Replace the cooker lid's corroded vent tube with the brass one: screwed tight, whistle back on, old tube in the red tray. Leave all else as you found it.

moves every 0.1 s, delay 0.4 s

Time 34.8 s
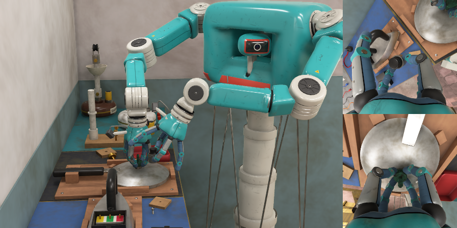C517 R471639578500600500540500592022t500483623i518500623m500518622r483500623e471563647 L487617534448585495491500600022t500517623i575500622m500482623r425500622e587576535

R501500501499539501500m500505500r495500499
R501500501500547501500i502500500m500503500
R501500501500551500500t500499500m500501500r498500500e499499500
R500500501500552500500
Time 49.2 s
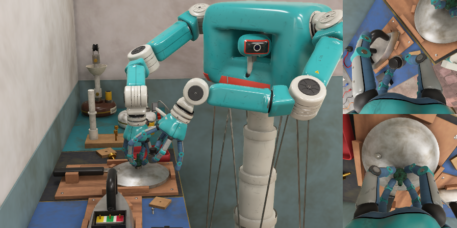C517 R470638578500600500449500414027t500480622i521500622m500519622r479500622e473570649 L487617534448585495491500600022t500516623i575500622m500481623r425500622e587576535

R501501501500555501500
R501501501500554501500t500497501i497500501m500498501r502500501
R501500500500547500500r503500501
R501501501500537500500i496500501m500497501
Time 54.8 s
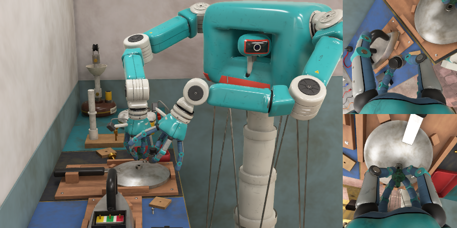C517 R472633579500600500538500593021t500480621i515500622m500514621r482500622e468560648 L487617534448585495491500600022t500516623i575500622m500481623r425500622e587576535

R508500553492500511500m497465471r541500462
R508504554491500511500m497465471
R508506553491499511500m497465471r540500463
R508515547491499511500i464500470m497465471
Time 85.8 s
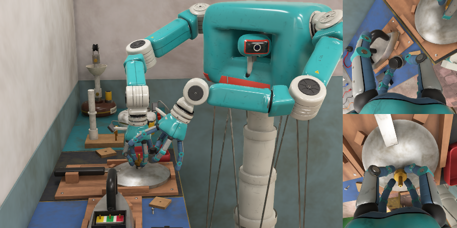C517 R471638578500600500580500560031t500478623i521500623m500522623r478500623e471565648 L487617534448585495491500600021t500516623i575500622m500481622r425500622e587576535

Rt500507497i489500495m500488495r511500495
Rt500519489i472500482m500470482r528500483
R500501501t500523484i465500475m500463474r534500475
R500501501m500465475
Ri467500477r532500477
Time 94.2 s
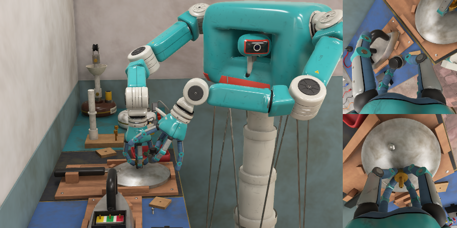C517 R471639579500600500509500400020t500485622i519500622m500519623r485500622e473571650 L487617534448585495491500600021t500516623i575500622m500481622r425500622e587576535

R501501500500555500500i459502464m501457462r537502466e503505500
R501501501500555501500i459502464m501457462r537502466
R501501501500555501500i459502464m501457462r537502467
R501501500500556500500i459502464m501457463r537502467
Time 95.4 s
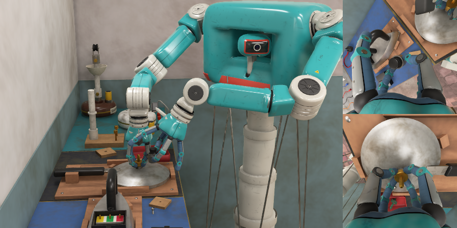C517 R472639578499600500432500573020t500485622i519500622m500519623r485500622e480580650 L487617534448585495491500600021t500516623i575500622m500481622r425500622e587576535

R500501501500471500500t500494500i504500500m500504500r494500500
R500500500500457500500i504500500m500503500
R500499500500449500500t500496501i501500501r495500501e490490500
R500499500500446499500
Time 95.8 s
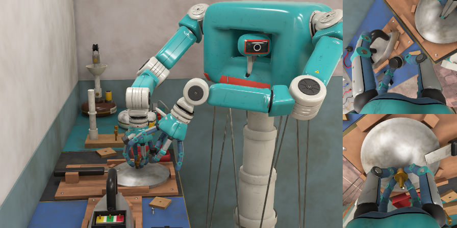C517 R472639578500600500462500592026t500482622i522500623m500521623r482500622e481582650 L487617534448585495491500600021t500516623i575500622m500481622r425500622e587576535

R500500501500445499500i499500500
R500500501500445500500
R501500501500444500500
R501500500500444500500
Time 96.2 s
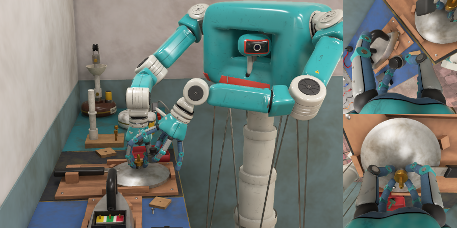C517 R472639578499600500417499556035t500476622i525500623m500525623r477500622e479579650 L487617534448585495491500600021t500516623i575500622m500481622r425500622e587576535

R500500500500445500500e494489498
R500501501500445500500
R500500501500444500500
R501501501501444500500
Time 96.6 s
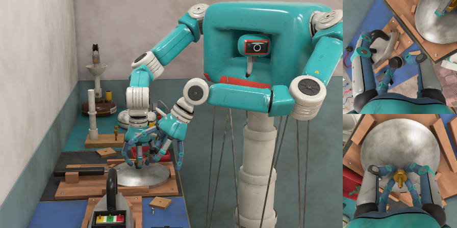C517 R472639579499600500403499477036t500476623i524500623m500525623r476500623e476576650 L487617534448585495491500600021t500516623i575500622m500481622r425500622e587576535

R501500500501445500500
R500500500500445500500
R500501501500445499500
R501501501501444500500
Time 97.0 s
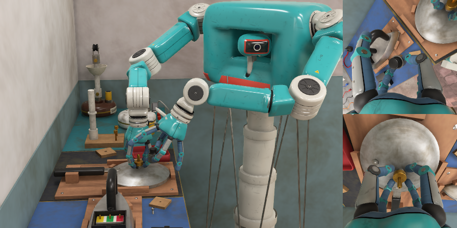C517 R471639579499600499452499412036t500476623i524500623m500525623r476500623e474573650 L487617534448585495491500600021t500516623i575500622m500481622r425500622e587576535

R501500500501445500500e497490497
R500500500500445500500
R500500501500445500500
R501500501500444500500
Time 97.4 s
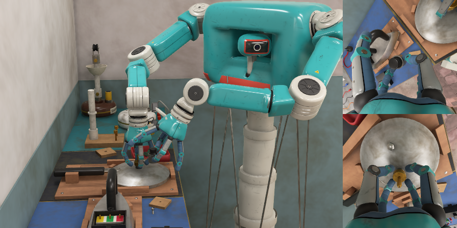C517 R471639579500600499532500405036t500476623i524500623m500525623r476500623e473570649 L487617534448585495491500600021t500516623i575500622m500481622r425500622e587576535

R501500500500444500500
R501501500500445500500
R500501501501447500500t500505500i496500500m500495500r504500500
R500500501501453500500i495500500r505500500
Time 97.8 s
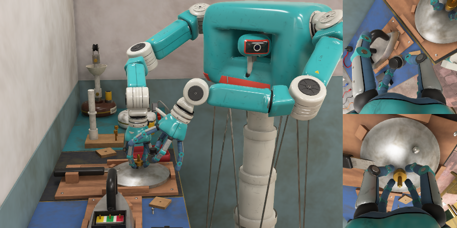C517 R471639579499600500592500460036t500476623i524500623m500525623r476500623e472567648 L487617534448585495491500600021t500516623i575500622m500481622r425500622e587576535

R501500500500463500500t500506500m500494500r505500500e498493498
R501501500500479500500t500506500i495500500m500494500r505500500
Rt500505500i495500500m500494500r505500500
R501500501500499500500t500500499i501500500m500499500r505500500
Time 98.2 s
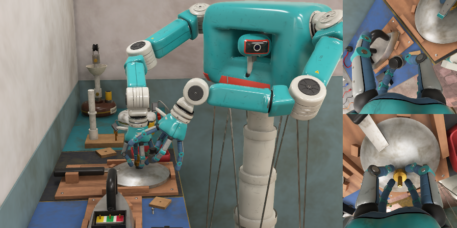C517 R471639579500600500592500540035t500476623i524500623m500524623r476500623e471566648 L487617534448585495491500600021t500516623i575500622m500481622r425500622e587576535

Rt500503499i498500499m500496499r502500499
Rt500516492i480500489m500479488r519500489
R501501501500503500500t500525485i467500478m500467477r531500478
R501501500499514500500t500525484i467500477m500466475r532500477
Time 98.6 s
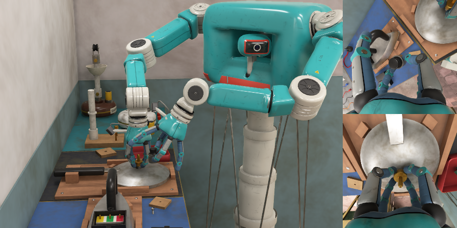C517 R471639578499600500572500569024t500482624i520500624m500520624r481500624e471564647 L487617534448585495491500600021t500516623i575500622m500481622r425500622e587576535

R500500500499528500500i468500478m500467476
R500500501500542500500m500467477
R500501501500551500500
R501501500499554500500
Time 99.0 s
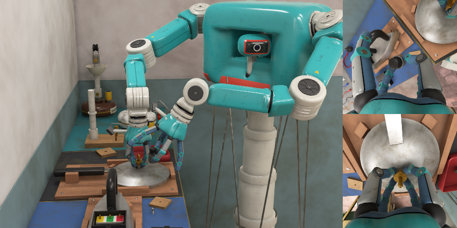C517 R471639578500600500575500566021t500483623i518500622m500518623r483500622e471564647 L487617534448585495491500600021t500516623i575500622m500481622r425500622e587576535

R501501501500555501500
R500501501500556500500e501502500
R500501501500555500500
R500501501499555500500
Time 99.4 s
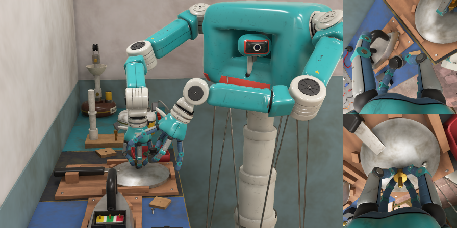C517 R471639578500600500600500507021t500484623i518500622m500518623r484500622e471566648 L487617534448585495491500600021t500516623i575500622m500481622r425500622e587576535

R501501501499556500500
R501501501500555500500t500525483i467500476m500465474r533500476
R501501501500555500500t500524485i469500479m500467477r531500478
R501501502500555501500
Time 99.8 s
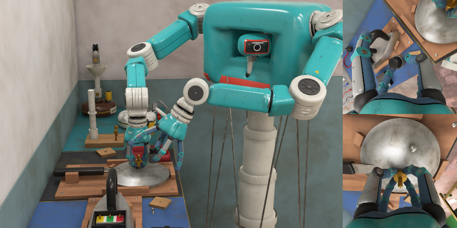C517 R471640578500600500573500431021t500484623i518500622m500518623r483500622e472568648 L487617534448585495491500600021t500516623i575500622m500481622r425500622e587576535

R501501502500555501500e501504502
R501501501500555500500
R501501501500555500500t500526482i465500474m500464472r534500474
R501501501499555501500t500526483i466500475m500464473r533500475
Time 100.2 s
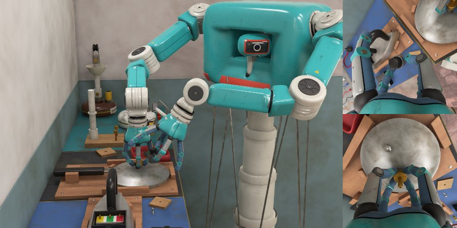C517 R471640579500600500498500400021t500484623i518500622m500518623r484500622e473571649 L487617534448585495491500600021t500516623i575500622m500481622r425500622e587576535

R501501501499555501500t500524485i469500479m500467477r531500478
R501501501500556500500t500525483i467500476m500465474r532500476
R501501501500556500500t500524485i468500478m500466476r532500478e504505501
R502501501500555500500t500525483i467500476m500465474r532500476
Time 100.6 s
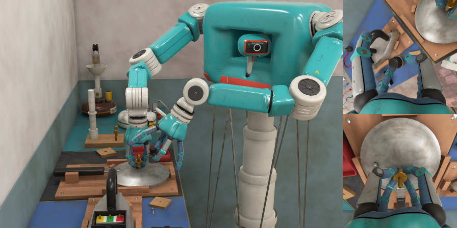C517 R471640579500600500425500434021t500484623i518500622m500518623r484500622e474574650 L487617534448585495491500600021t500516623i575500622m500481622r425500622e587576535

R502501501500555500500t500528481i464500472m500462470r536500472
R502501501500555500500t500530478i461500468m500460465r538500467
R502501501500554501500t500525483i467500476m500465474r533500475
R501501501500547501500t500509496i487500494m500486494r513500494
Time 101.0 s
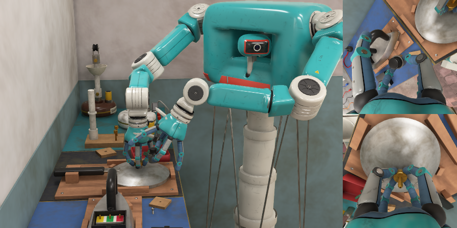C517 R471640579500600500401500510021t500484623i518500622m500518623r484500622e477577650 L487617534448585495491500600021t500516623i575500622m500481622r425500622e587576535

R501501501500537500500t500499500i501500500m500501500r499500500e503503500
R501502501500522500500t500498500i502500500m500502500r498500500
R501502501500507500500t500497500i503500500m500503500r497500500
R501501501500488500500t500496500i503500500m500504500r496500500
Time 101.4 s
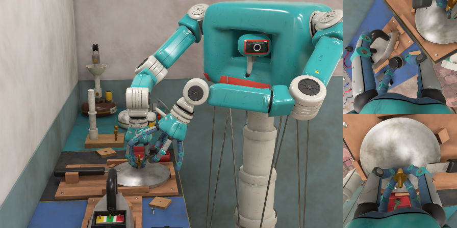C517 R472640579500600500439500579021t500484623i518500622m500518623r484500622e480581651 L487617534448585495491500600021t500516623i575500622m500481622r425500622e587576535

R500501501500471500500t500494500i506500500m500506500r494500500
R500500500500457500500m500504500
R500499500500449500500i502500500
R500499500500446500500t500499500
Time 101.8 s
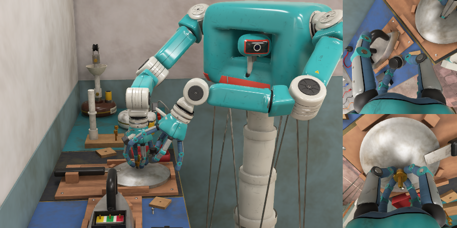C517 R472640579500600500459500591027t500480623i521500623m500520623r481500623e481582650 L487617534448585495491500600021t500516623i575500622m500481622r425500622e587576535

R500500500500445500500e492489499
R500500500500444500500
R500500501500444500500
R500500501500445499500
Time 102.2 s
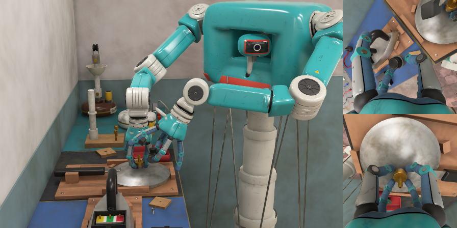C517 R471640579500600500412500547036t500475623i525500623m500525623r476500623e479580650 L487617534448585495491500600021t500516623i575500622m500481622r425500622e587576535

R500500500500445499500
R501501500500445500500
R501501500500445500500
R500500501500444500500e494490498
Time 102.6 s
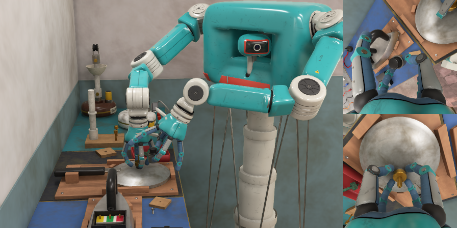C517 R471639579499600500406499466036t500475623i525500623m500525623r475500623e476576650 L487617534448585495491500600021t500516623i575500622m500481622r425500622e587576535

R500500501500445500500
R501500500500445500500
R501501500501445500500
R500500501501445500500
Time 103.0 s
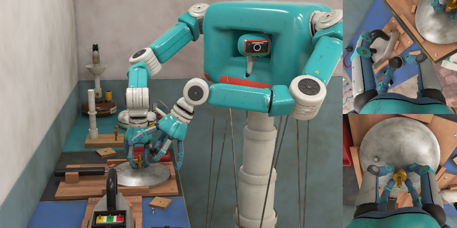C517 R471640579500600500462500408036t500475623i525500623m500525623r475500623e474573650 L487617534448585495491500600021t500516623i575500622m500481622r425500622e587576535

R501500501500444500500
R500500501500444500500
R500501501500445500500e497491498
R501500500500445500500 Lt500486493m500518491
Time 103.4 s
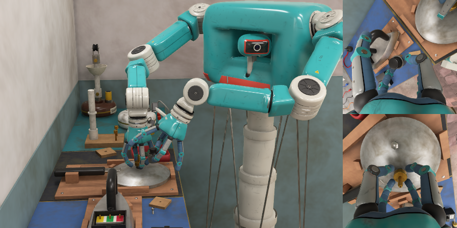C517 R471640578500600500542500409036t500475623i525500623m500525623r475500623e473570649 L487617534448585495491500600021t500516623i575500622m500481622r425500622e587576535

R501500500500445500500
R501501501501445500500
R500500501500446500500t500504500i497500501m500495500r503500501
R501500500500453500500t500505500i496500501r504500501
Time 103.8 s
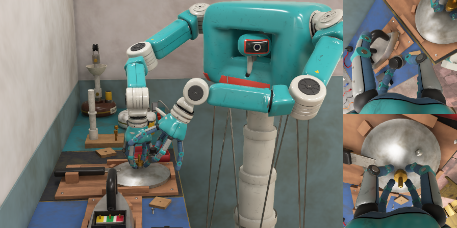C517 R471639579500600500595500470036t500475623i525500623m500525623r475500623e472567649 L487617534448585495491500600021t500516623i575500622m500481622r425500622e587576535

R501501500500463500500t500505500i496500500m500494500r504500500
R501501500500479500500t500505500i494500500m500494500r506500500
R500500501500493500500t500505500i494500500m500499500r506500500
Rt500505500m500500499r506500500
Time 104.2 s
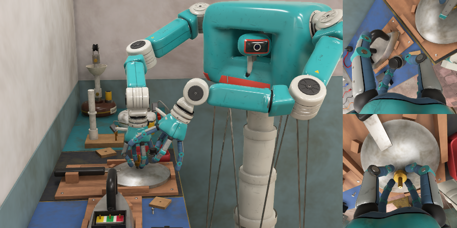C517 R471639579500600500588500548033t500477623i524500623m500523623r476500623e471565648 L487617534448585495491500600022t500516623i575500622m500481623r425500622e587576535

Rt500502499i497500499m500496498r503500499
R501501501500502500500t500513493i480500489m500477489r520500489
R501502501500514500500t500524483i465500474m500463474r535500474
R501501501500529500500t500531476i458500462m500457462r542500461
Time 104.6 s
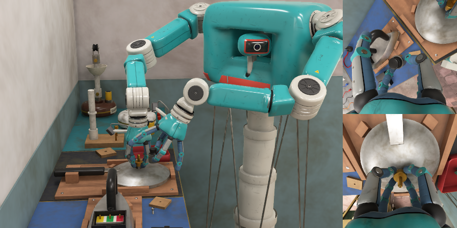C517 R471639579500600500572500569025t500482624i519500624m500520624r481500624e471565648 L487617534448585495491500600022t500516623i575500622m500481623r425500622e587576535

R500501501500542500500i460500463m500458463r541500463e499500501
R501501501500550501500i460500464
R501501502499553501500t500529478r540500464
R501501502499554500500
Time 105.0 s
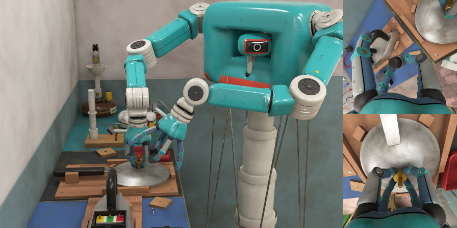C517 R471640579500600500581500558021t500484623i517500623m500518623r483500623e471565648 L487617534448585495491500600022t500516623i575500622m500481623r425500622e587576535

R501501502500554500500
R501501502500554500500
R501501502500554500500e501503501
R501501502500555500500
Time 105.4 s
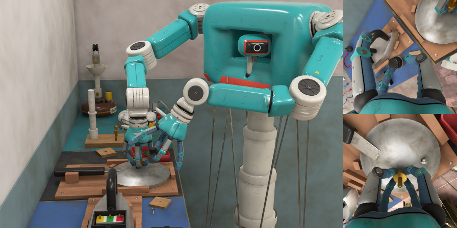C517 R471640579499600499599500488020t500484622i517500622m500518623r483500623e471566648 L487617534448585495491500600022t500516623i575500622m500481623r425500622e587576535

R501501502500555500500
R502501502500554501500
R502501501500554501500
R501501501500555500500
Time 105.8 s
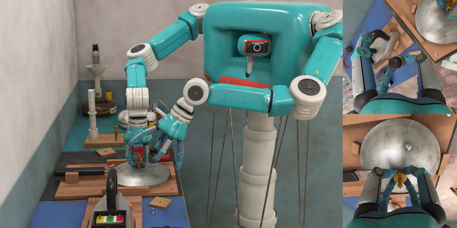C517 R471640579500600500560500420020t500484622i517500622m500518623r483500623e472569649 L487617534448585495491500600022t500516623i575500622m500481623r425500622e587576535

R501501501500555500500e503505501
R502501501500554500500
R502501501500554500500
R502501501500554500500
